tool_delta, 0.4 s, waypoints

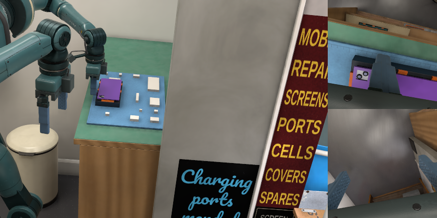R -203 618 1033, 0 100 0, 16 0 99, 110. L -172 838 1599, 0 100 0, -1 0 100, 0. Base. Camera 880, 5 48 87, 99 -10 0

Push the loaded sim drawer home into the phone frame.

R500500500 L496500500 B500500500
